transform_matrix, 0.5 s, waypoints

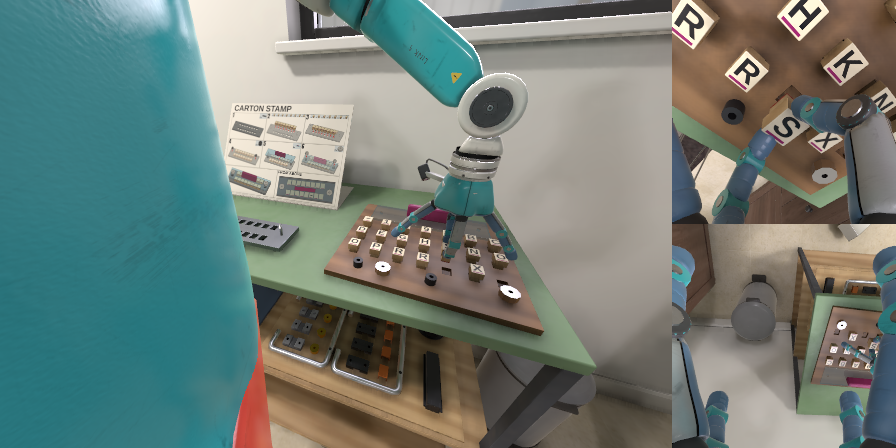R 451 -108 409, -1 0 -100, 0 100 0, 126, tips 0 -73 123, 72 0 123, 0 72 123, -72 0 123. L 447 254 64, 0 0 -100, 79 62 1, 18, tips 0 16 123, 90 0 114, 0 -16 123, -90 0 114. Base. Head 60 30. Camera 122 78 290, 43 75 -50, 87 -50 0
right matrix: -1.000 0.000 -0.006 0.451 0.000 1.000 0.001 -0.108 0.006 0.001 -1.000 0.409; gripper: 0.126; thumb: 0.000 -0.073 0.123; index: 0.072 0.000 0.123; middle: 0.000 0.072 0.123; ring: -0.072 0.000 0.123
left matrix: -0.617 0.787 0.005 0.447 0.787 0.617 0.002 0.254 -0.002 0.005 -1.000 0.064; gripper: 0.018; thumb: 0.000 0.016 0.123; index: 0.090 0.000 0.114; middle: 0.000 -0.016 0.123; ring: -0.090 0.000 0.114
base: 0.000 0.000 0.000
head: 1.046 0.524

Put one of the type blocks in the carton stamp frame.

right matrix: -1.000 0.000 -0.005 0.450 0.000 1.000 0.001 -0.108 0.005 0.001 -1.000 0.410
left matrix: -0.623 0.782 0.006 0.396 0.782 0.623 0.001 0.350 -0.003 0.005 -1.000 0.087; gripper: 0.003; thumb: 0.000 -0.001 0.114; index: 0.079 0.000 0.120; middle: 0.000 0.007 0.109; ring: -0.079 0.000 0.120
